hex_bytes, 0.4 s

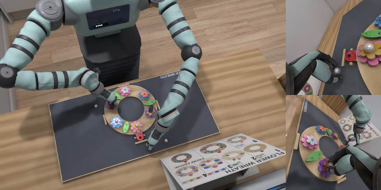R -103 1071 441, 0 100 0, 89 0 -46, 8, tips 12 29 105, 20 49 106, 5 50 105. L 91 1097 255, 0 100 0, 46 0 89, 26, tips 12 -20 104, 20 -58 106, 5 -59 106. Base. Camera 1128, 4 91 41, 100 -5 0

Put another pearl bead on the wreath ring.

800800800800800800FFF7F87EB8038088118058008008008067FD821800800800B408017E680780082680080B81C7F9800800800
